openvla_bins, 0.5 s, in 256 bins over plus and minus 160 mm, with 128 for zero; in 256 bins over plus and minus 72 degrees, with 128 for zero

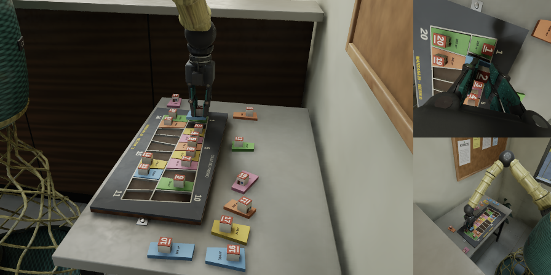R -20 -91 1109, -1 87 49, 99 9 -14, 23. Base. Camera 541, 1 -87 -49

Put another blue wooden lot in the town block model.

127 142 135 128 127 128 0 128 128 128
